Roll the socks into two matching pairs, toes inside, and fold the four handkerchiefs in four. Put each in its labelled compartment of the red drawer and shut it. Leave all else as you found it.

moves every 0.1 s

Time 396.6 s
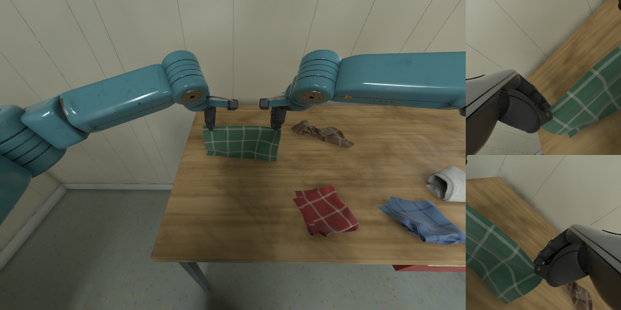C545 R530576356500600508502492600000t516546621i521555625m504554624e593521291 L481576357500600508498508400000t515456621i518442624m504445623e414542300 E500545

R501517486502500500500 L500516486502500500500
R501515485502500500500 L500515485502500500500
R501513484502500499500 L500514485502500500500
R500513485502500499500 L500513484502500500500
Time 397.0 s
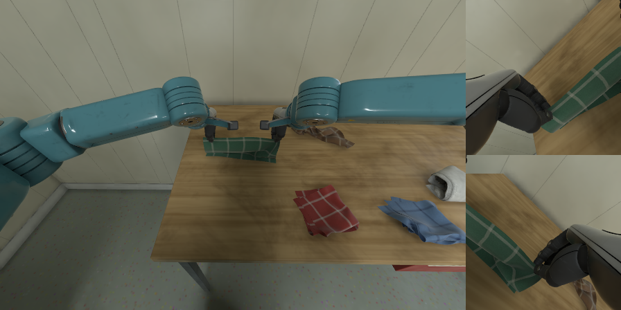C545 R531582350501599511502489599000t516545621i521555625m504554624e596523289 L481582351500599511498511401000t515456621i518442624m504445623e410546299 E500545

R500513485502500500500 L500512484502500500500
R501513485502500500500 L500512485502500500500
R501512485502500500500 L501512485502500500500
R500512485502500500500 L501512485502500500500e496505498
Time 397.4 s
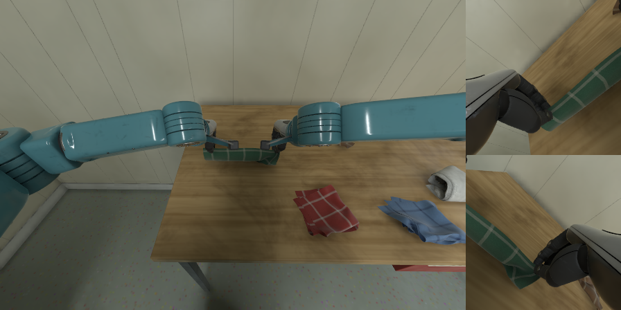C545 R531587344500599514502486599000t516545622i521555625m504554624e598526289 L481587345501599515498515401000t515456621i518442624m504445623e408550297 E500545

R500512485502500500500 L500512485502500500500e496504498
R500512486502500500500 L500512486502500500500
R501511486502500500500 L500511486502500500500
R501511486502500500500 L500511486502500500500
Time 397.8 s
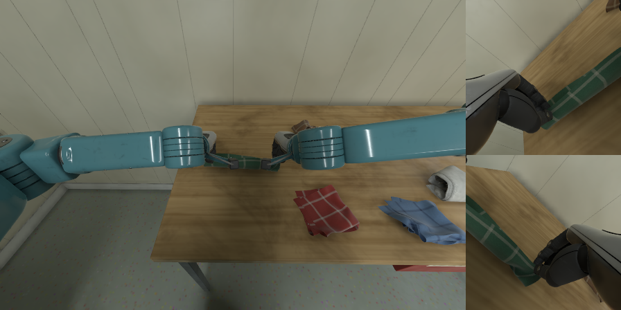C545 R531592337500598518502482598000t516545622i521555625m504554624e600529288 L481592339501598518498518402000t515456621i518442624m504445623e407552296 E500545

R500511486502500500500 L500511487502500500500
R500511487502500500500 L500511487502500501500
R500510487502500500500 L500510487502500501500
R500509487502501499500 L500509487502500500500
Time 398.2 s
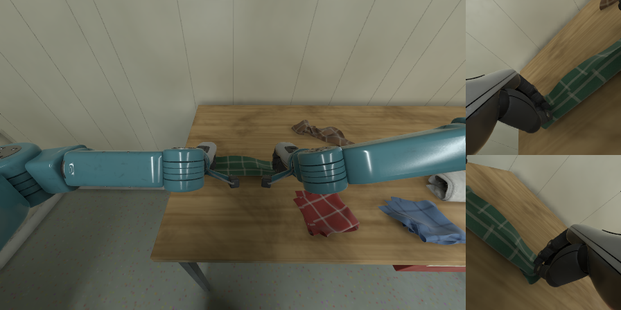C545 R531596332500598521502479598000t516545622i521555625m504554624e600533288 L481597333500598521498521402000t515456621i518442624m504445623e406556295 E500545

R500509487502500499500 L500508488
R500508488502500500500t504529484 L500508488501500500500
R501507488502500500500 L500507488502500500500
R500507488i498476488 L500506488502500500500
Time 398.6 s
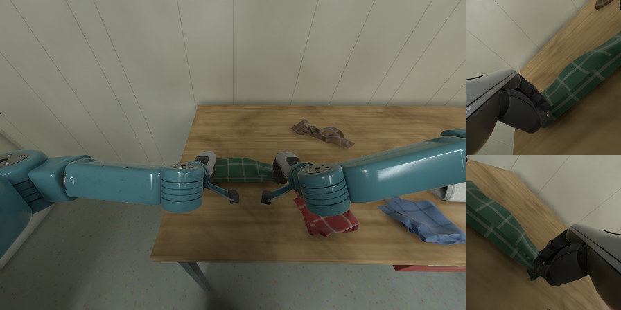C545 R531600327501597524502476597000t516546622i521556625m504554624e600535289 L481600328501597524498524403000t515456621i518442624m504445623e406559295 E500545

R499506489501500500500 L499506488502500500500e500502499
R500505490502500500500t504529483i498475488 L499506489
R500505490 L500505491501500500500
R500503494501500500500 L500503495
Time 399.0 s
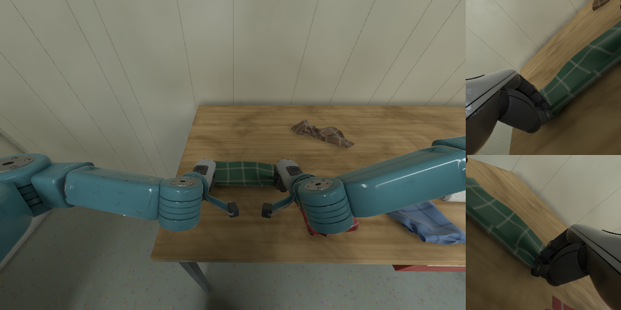C545 R531602323501597526502474597000t516545622i521555625m504554624e599538289 L481602324501597526498526403000t515455621i518442624m504445623e406560294 E500545

Rm501490495
hold
hold
hold
Ri498475487
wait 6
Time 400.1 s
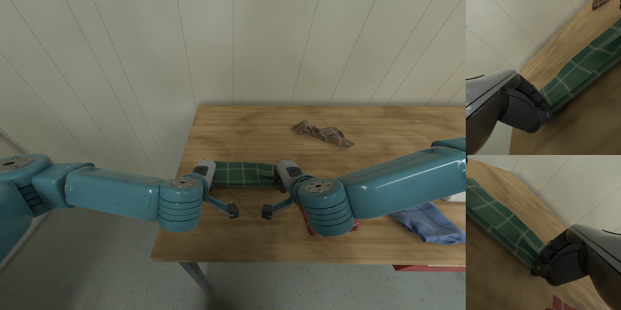C545 R531602323500597526502474597000t516545622i522555625m505554624e599538289 L481602324501597526498526403000t515455621i518442624m504445623e406560294 E500545

R500493503 L500493503
R500486507 L500485507
R501481511 L500480511
R501479512e502482497 L500479512
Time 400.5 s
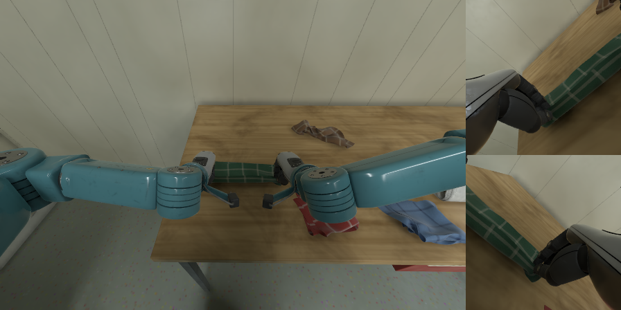C545 R531596326500597526502474597000t516545622i522555625m505554624e600535288 L481596327501597526498526403000t515455621i518442624m504445623e406558295 E500545

R500477514 L500478514
R500477515t504530483 L500477516
R500477518 L500476518e501483503
R501476520 L500477519501500500500e501483503
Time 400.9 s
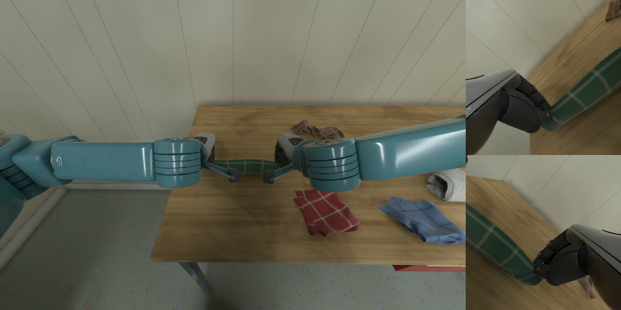C545 R531586333500597526502474597000t516545622i522555625m505554624e601528287 L481586334501597526498526403000t515455621i518442624m504445623e406552296 E500545

R501476521 L500476521
R501477523501500500500 L500477523501500500500
R500478525 L500478525
R500480525501500500500 L500480526501500500500
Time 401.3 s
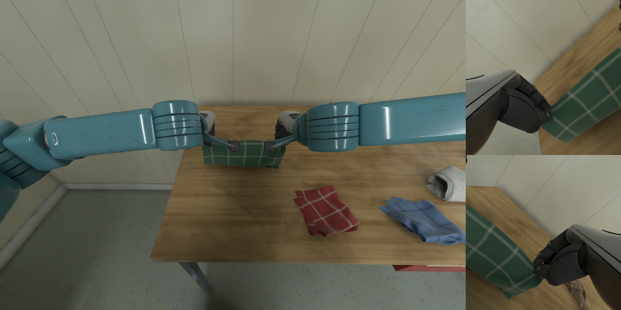C545 R531576343501596527502473596000t516545622i522555625m505554624e600523286 L481576344501596526498526404000t515455621i518442624m504445623e407546297 E500545

R501483526 L500483527
R501486526502500500500 L500486526502500500500
R500488526 L500488526e505491502
R500490526502500500500 L500490526502500500500e506491503
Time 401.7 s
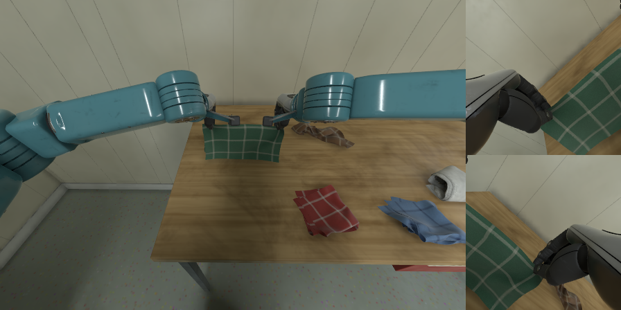C545 R531570354501596528502472596000t516545622i522555625m505554624e598521287 L481570356501596528498528404000t515455621i518442624m504445623e410543299 E500545

R501492526502500500500 L500492525502500500500
R501494525502500500500 L500494524502500500500
R501495522502500500500 L500495522
R500496518 L500497519502500500500
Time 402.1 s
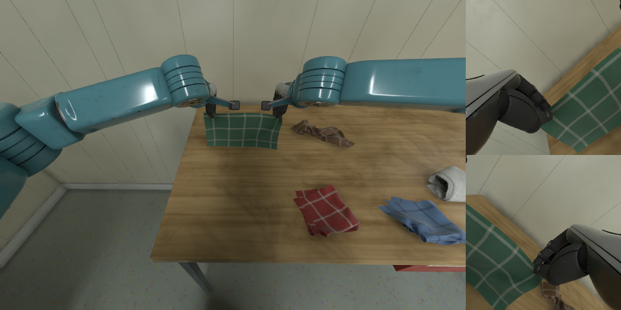C545 R532567364501595530502470595000t516545622i522555625m505554624e595521289 L482568365501595530498530405000t515456621i518442624m504445623e413541300 E500545

R500498511501500500500 L500498512
R501500504
L500500500
hold
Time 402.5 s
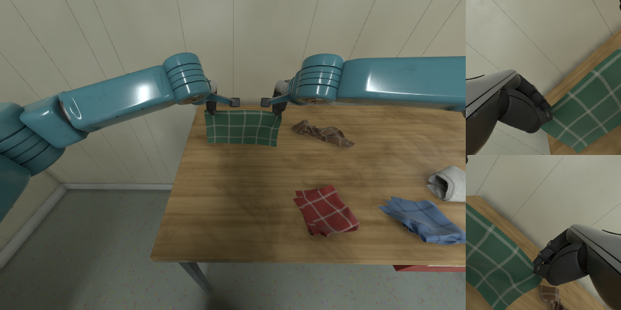C545 R532567366501595531502469595000t516545622i522555625m505554624e594521290 L482567367501595531497531405000t515456621i518442624m504445623e414541300 E500545

hold
hold
R500500500
hold
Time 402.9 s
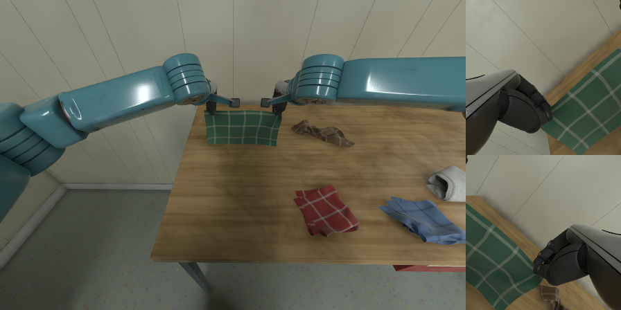C545 R532567366501595531502469595000t516545622i522555625m505554624e594521290 L482567367501595531498531405000t515456621i518442624m504445623e414541300 E500545

hold
hold
hold
hold
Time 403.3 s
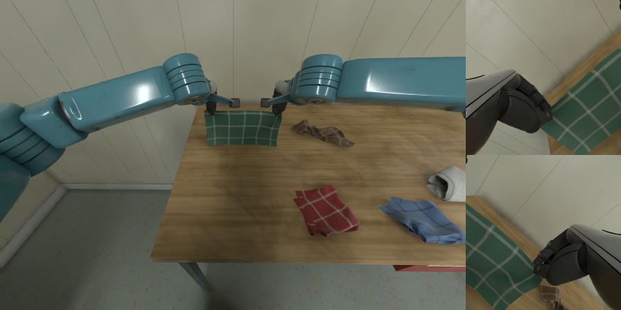C545 R532567366501595531502469595000t516545622i522555625m505554624e594521290 L482567367501595531498531405000t515456621i518442624m504445623e414541300 E500545

hold
hold
R500503497 L500503497
R500506494 L500506494
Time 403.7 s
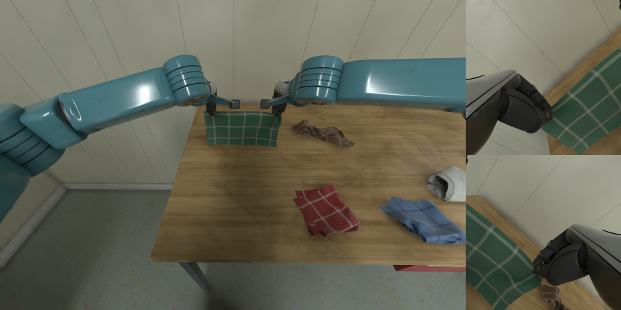C545 R532568365501595531502469595000t516545622i522555625m505554624e594522290 L482568366501595531498531405000t515456621i518442624m504445623e414541300 E500545

R500509493 L500508492
R500509492 L500508492
R500508491 L500509491
R500507490 L499509490
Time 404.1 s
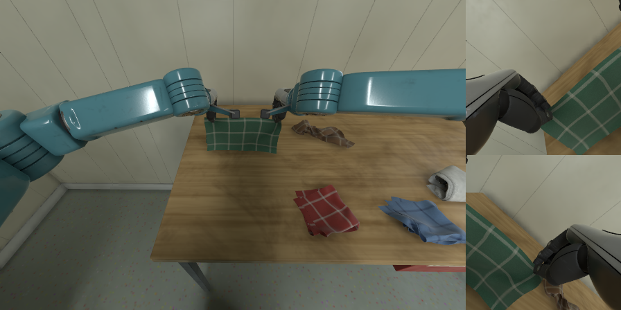C545 R532572362501595531502469595000t516545622i522555625m505554624e595523290 L482572363501595531497531405000t515456621i518442624m504445623e412543299 E500545

R500508489 L499508489
R500508488e503500498 L500507488499500500500
R500507486e504498497 L500506487
R500506485499500500500 L500506485
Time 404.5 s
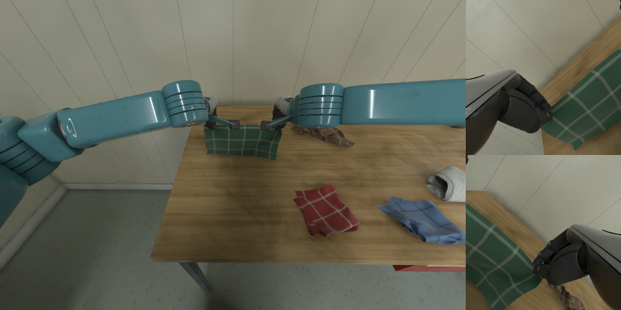C545 R531575356501595531502469595000t516545622i522555625m505554624e597524289 L482575357501595531498531405000t515456621i518442624m504445623e410545299 E500545

R500505485 L500506484e496500498
R500506485 L499506485499500500500
R500506484499500500500 L499505485
R500507484 L500507484
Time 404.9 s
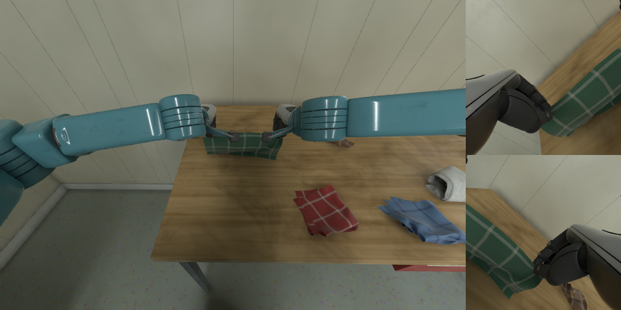C545 R531578350500595530502470595000t516545622i522555625m505554624e599524288 L481578351501595530497530405000t515456621i518442624m504445623e408546298 E500545

R500508484 L500507484499499500500
R500509484499500500500 L500508484
R500509485 L499510485499500500500
R500510485 L499511485
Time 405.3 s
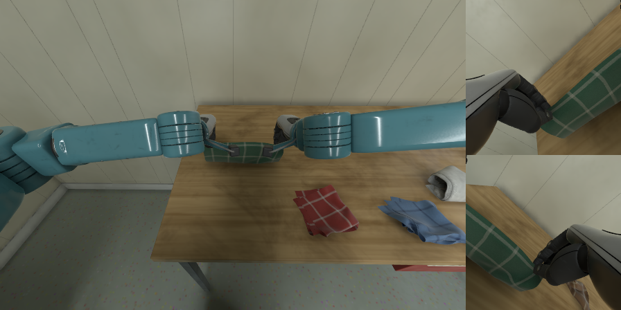C545 R531581343500596529502471596000t516545622i522555625m505554624e600526287 L481581344501596529498529404000t515456621i518442624m504445623e407549297 E500545

R500511486499500499500 L499511486499500501500
R500511486 L500511486
R500511486499500500500 L500511486499500500500e499503499
R500512486 L500511486
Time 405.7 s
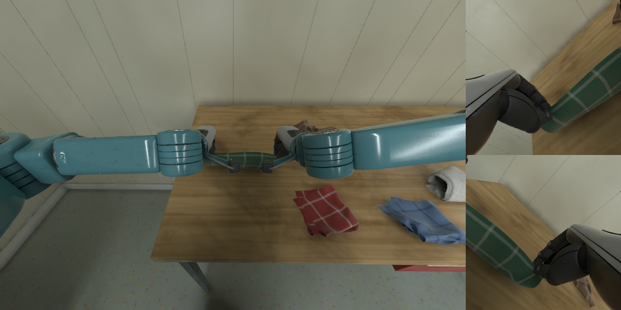C545 R531586337501596528502472596000t516545622i522555625m505554624e601528287 L481586338501596528498528404000t515456621i518442624m504445623e407551296 E500545

R500512487499500500500 L500512487499500500500
R500512488 L500513488
R500512489 L499513489499500500500
R500513489499500500500 L500512489
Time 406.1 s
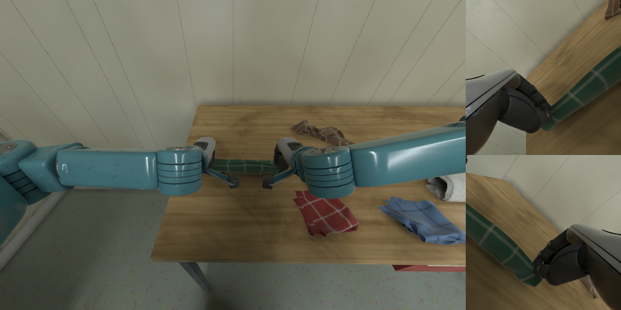C545 R531591332501596527502473596000t516545622i522555625m505554624e601531288 L481591333501596527498527404000t515456621i518442624m504445623e406554296 E500545

R500513489 L500512489499500500500
R500512489 L500512489
R500512489499500500500 L499512490
R500511490 L499511490499500501500
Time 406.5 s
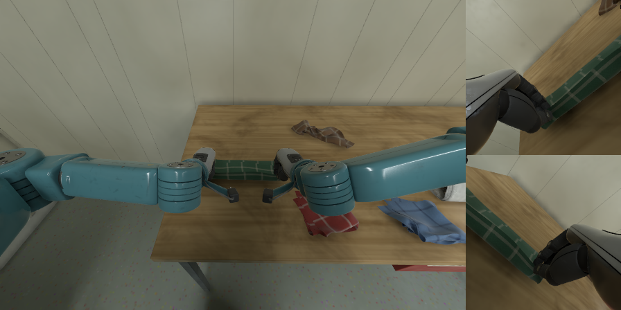C545 R531596327500597526502474597000t516545622i522555625m505554624e601534288 L481597328501596526498526404000t515456621i518442624m504445623e406558295 E500545

R500510490 L500510490
R500509490 L500509490e501503500
R500508490 L500508490
R500507491 L500507490
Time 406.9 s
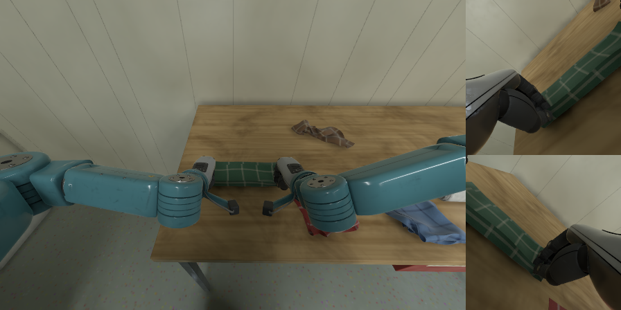C545 R531600323500597526502474597000t516545622i522555625m505554624e600537289 L481600324500597526497526403000t515456621i518442624m504445623e407559294 E500545

R500507491 L500507491
R500506492e496502502 L499506492
R500504495
hold
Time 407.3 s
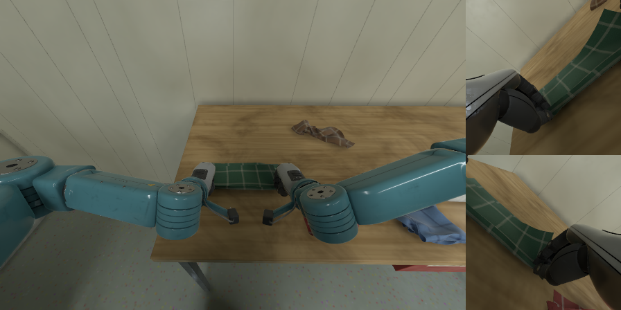C545 R531602320500597526502474597000t516545622i522555625m505554624e599538289 L481602321500597526497526403000t515456621i518442624m504445623e407561294 E500545

L500501500
hold
hold
hold
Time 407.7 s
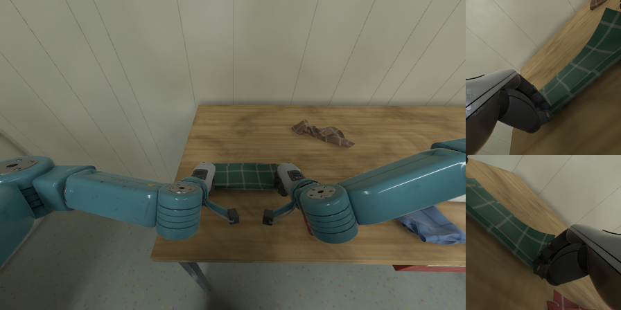C545 R531602320500597526502474597000t516545622i522555625m505554624e599538289 L481602321500597526497526403000t515456621i518442624m504445623e407561294 E500545

hold
hold
hold
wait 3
R500500499t504528484i497476488 L500500499t505475487i502522491m501507497
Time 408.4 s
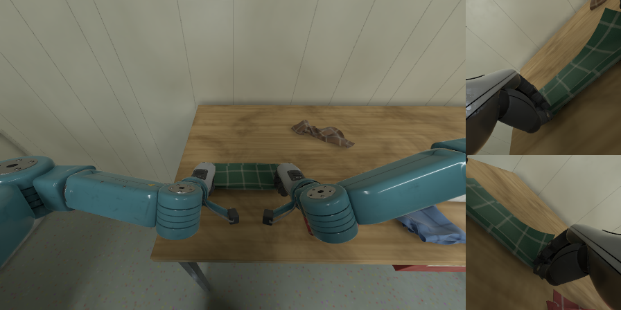C545 R531602320500597526502474597000t516545622i522555625m505554624e599538289 L481602321500597526497526403000t515456621i518442624m504445623e407561294 E500545

R500500498t502517492i498484493m499495497 L500500498t504478489i502519492m500506497
R500500498t500498500i499497498m499502500 L500500498t503485494i502516495m500503499
R500500498t499491502i499502500m499504501 L500500498t501499499i502506498m500498500
R500499498t499485502i500507500m500509501 L500500497t499511502i500497500m500494501
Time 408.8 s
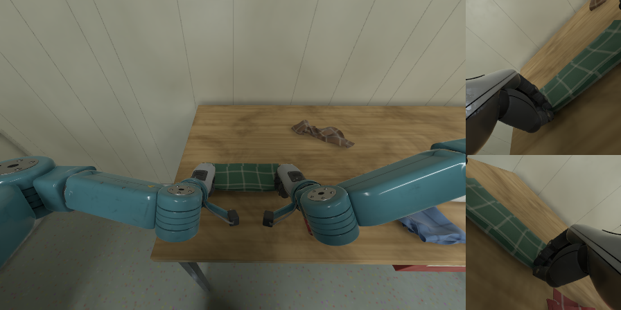C545 R531602319501597526502474597001t515540623i521556625m504557625e599538289 L481602320500597526497526403000t516458622i520443625m504443624e407562294 E500545

R500499497t500489502i500504500m500505501 Li501497501m500496502
Rt500491501i500507500m500507501 L500499498t499515502i502491501m500493501
R500500498t500496500m500503500 L500499498t500508501i501494501m500495501
Lt500504501i500497500
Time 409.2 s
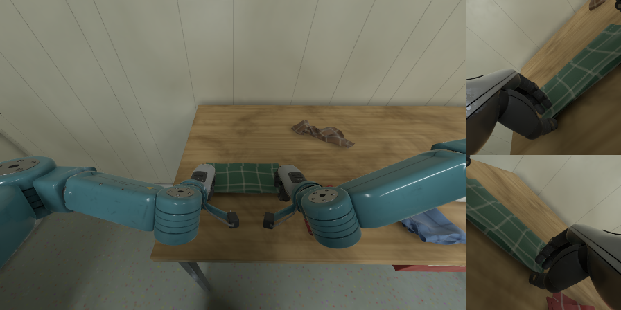C545 R531602318501597526502474597019t515530625i521564625m504564625e599538289 L480602319500597526497526403020t515471624i521436626m504436625e407562294 E500545

R500500499m500501500 L500500499t500501500i500498500m500498500
R499499497t500498500i500501500m500502500 L500500497t500501500
R500499495i500502500m500503500 L500499495t500502500i500498500m500498500
R500499494t500497500i500503500 L500499494t500502500i500498500m500498500
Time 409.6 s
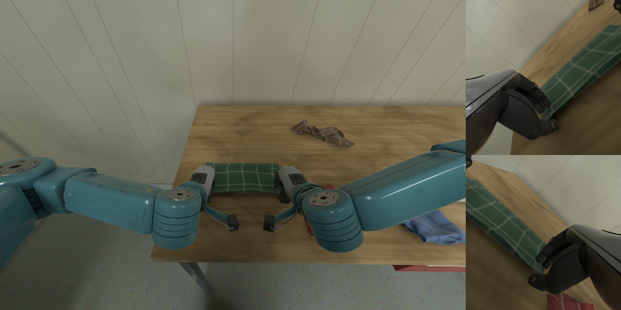C545 R531601317500597526502474597023t515528624i521566625m504566625e599538289 L481601318500597526497526403024t515472624i521434625m504434625e407562294 E500545

R500500494m500502500 L500499495t500503500i500498500m500497500
R499500495t500497500i500502500m500502500 L500499495i500498500
R499500496i500502500m500502500 L500499494t500502500i500498500m500498500
R500499497t500497500i500503500m500503500 L500499494t500502500i500497500m500498500
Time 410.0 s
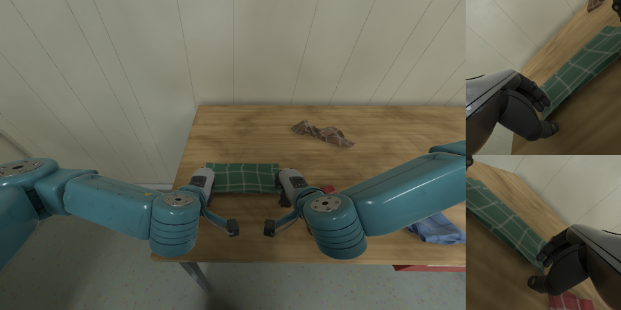C545 R530601315501597526502474597029t515525624i521569625m504568625e599539290 L481601315500597526497526403029t515475624i521431625m504431625e408563294 E500545

L500499495m500498500
R500500500 L500500497
hold
hold
hold
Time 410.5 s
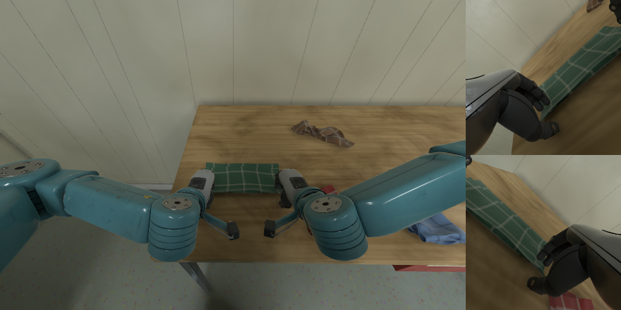C545 R530601314501597526502474597032t515523624i521571625m504570625e599539290 L480601314500597526497526403032t515476624i521429625m504430625e408563294 E500545

R500496500497501500500t500499500i500501500m500501500 L500496500498500500500t500502500i500499500m500498500
R500491501495501500500t500497500i500502500m500503500 L500491501495500500500t500503500i500498500e499491503
R500487502493500500500i500503500 L500486502493500499500t500504500i500497500m500497500e499488503
R500486503492500500500 L500485503492500499500e498488502
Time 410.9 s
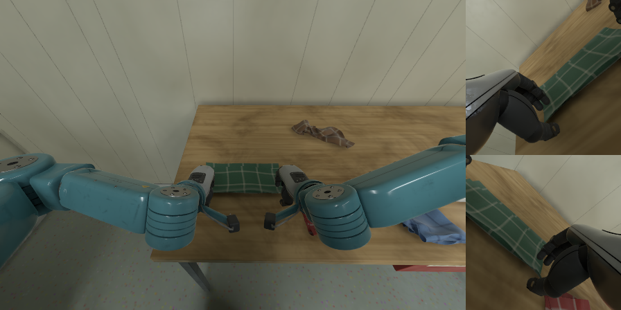C545 R530598314501598520503480598036t515521624i521572625m504573625e600535289 L481597314501598520498520402036t515479624i521428626m504428625e408560295 E500545

R501483504493500500500t500498500i500502500m500502500 L499483504493500500500t501503500i500498500m500498500
R503481504493500500500t500497500i500502500m500502500 L497481505493499500500i500498500m500498500
R506480506493500500500 L494480507494500500500
R508479508494500500500i500502500m500502500 L492479510494500500500t500501500i500498500m500498500
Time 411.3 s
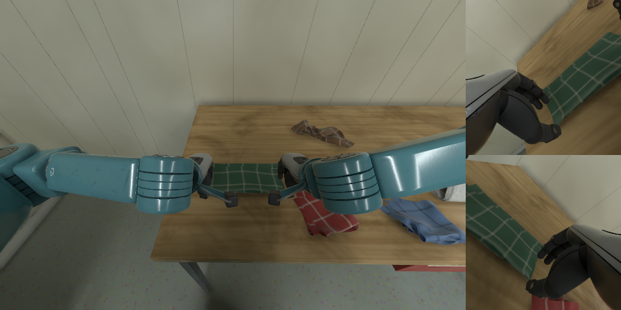C545 R532590316501600509503491600041t515519624i521575625m504575625e603529286 L479590316501600510498510400041t515481624i521425626m504425625e406555295 E500545

R510478510495500500500 L490479511495500500500t500501500m500499500
R512479510495500500500 L489479512495500500500t500501500m500499500
R512480510496500500500 L489481512495500500500t500501500
R511483509496500500500 L490484511496500500500
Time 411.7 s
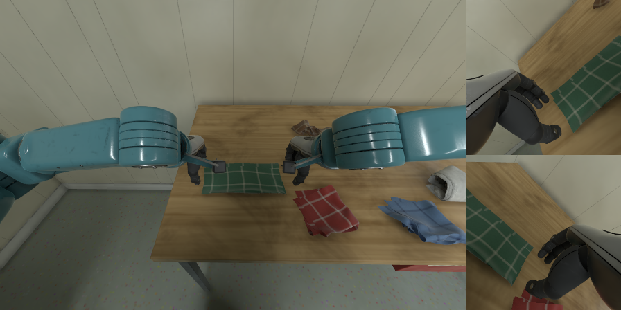C545 R536581320501600502503498600043t515518624i521576625m504576625e608524281 L475581321501600502498502400043t515482624i521424626m504424625e402550295 E500545

R507490505 L493491507
hold
hold
hold
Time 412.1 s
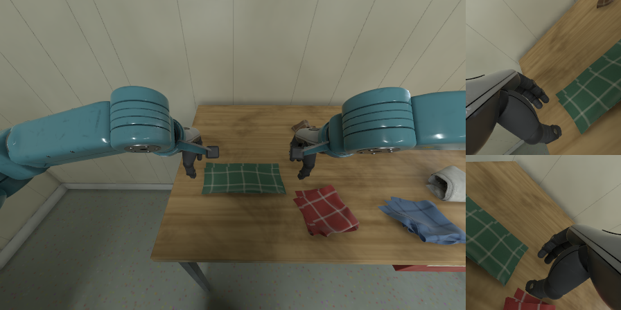C545 R538579321501600500503500600043t515518624i521576625m504576625e609523279 L473579323501600500498500400044t515482624i521424626m504424625e401549294 E500545

R497500502500504500500 L493499502
R495500503500509500500 L485498505
R493501504500512500500e484492512 L480498506
R492501505500513500500e483492513 L478498507
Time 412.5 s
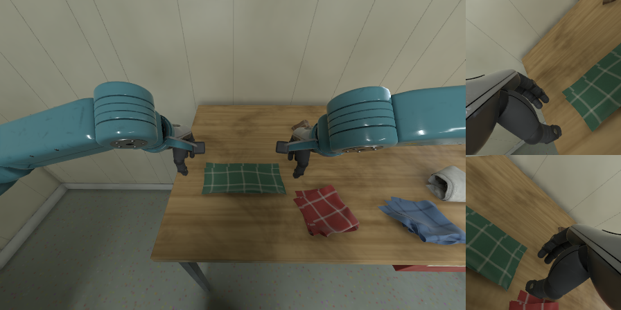C545 R536579322500600500516500599043t515518624i521576625m504576625e605522282 L467578325501600500498500400044t515482624i521424626m504424625e396548291 E500545

R491501505500513500500 L476497508e479495486
R491502505500514500500 L473497509e479494484
R490501504501515500500 L472496509e480495483
R490502504500516500500 L472497508
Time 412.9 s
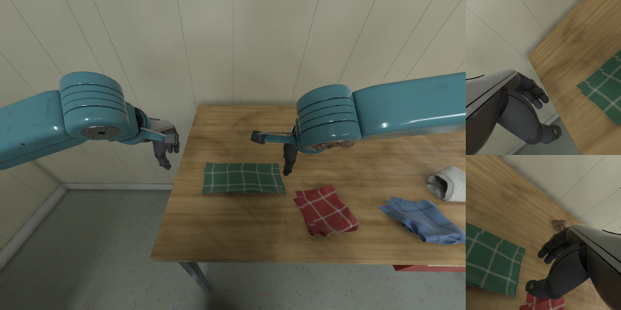C545 R532579324500600500537500593043t515518624i521576625m504576625e596520289 L455577328500600500498500400044t515482624i521424626m504424625e387547285 E500545

R489503505500517500500 L472496509
R488503505500517499500 L471497509
R488504505500517499500 L472497509
R487504505500518500500i500499500m500499500e472496510 L473497509
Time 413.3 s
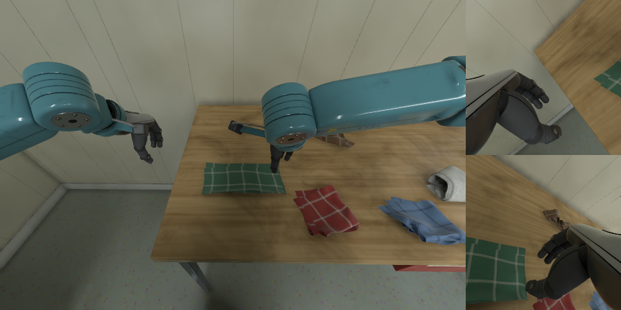C545 R527581327500600499559500581043t515518624i521576625m504576625e584520294 L443575332501600500498500400044t515482624i521424626m504424625e379546277 E500545

R487505504500518500500e470492508 L475497508
R487504504500518500500e469490506 L476497507
R486505504500518500500e469492505 L479498507
R486505505500518500500e469491503 L483498506
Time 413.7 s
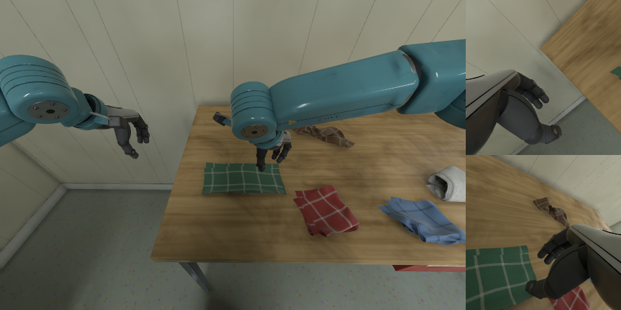C545 R521583328500600499579500562042t515518624i521575625m504575625e571517297 L434574336501600500498500400044t515482624i521424626m504424625e375545271 E500545

R485506504500518500500 L490498503
R484506504501518500500 L496499501
R483508503500518500500
R481509504500517500500e469506502
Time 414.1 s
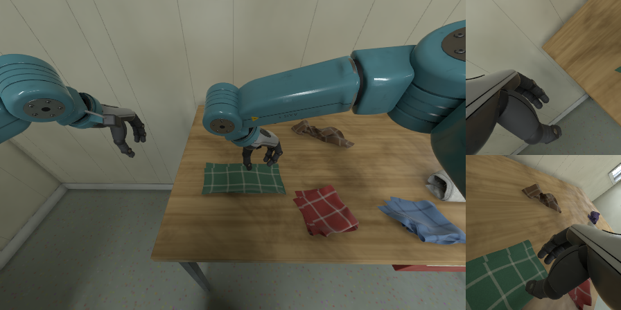C545 R514587330500600499592500538042t515518624i521575625m504575625e558519300 L432574336500600500498500400044t515482624i521424626m504424625e374545270 E500545

R481510503500516500500e469507501
R482510503501516500500e475516502
R485512502500516500500e481525503
R488514502500515500500e483528503
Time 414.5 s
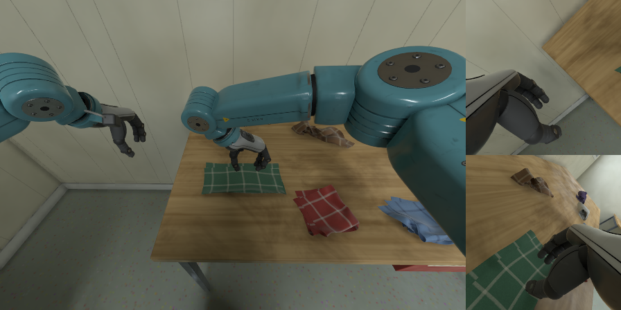C545 R507591331500600499599500515042t515518624i521575625m504575625e547525300 L432574336500600500498500400044t515482624i521424626m504424625e374545270 E500545

R491515501500513500500e487527502
R494517501501512500500e490525501
R497520501501509500500e493522500
R499522500500505500500e496521500
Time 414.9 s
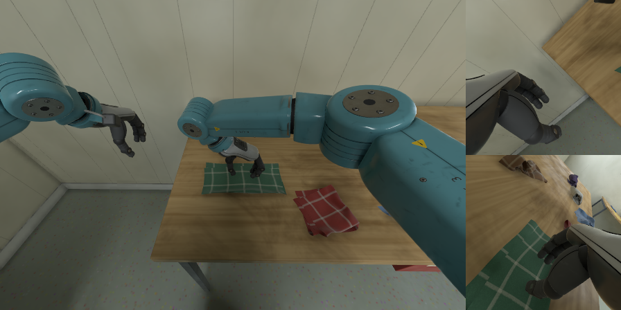C545 R505599332500600500600500500042t515518624i521575625m504575625e542536301 L432574336500600500498500400044t515482624i521424626m504424625e374545270 E500545

R500516499e498517501
R500509500e500511501
R500505501e501506500
R500503500
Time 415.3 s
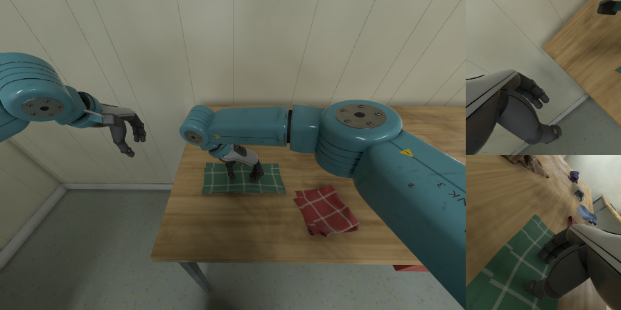C545 R505603332500600500600500499042t515518624i521575625m504575625e542541301 L432574336501600500498500400044t515482624i521424626m504424625e374545270 E500545

R500503500
R500504500
hold
Rt501502500i500498500m501498500
R499502500t501508499i500495499
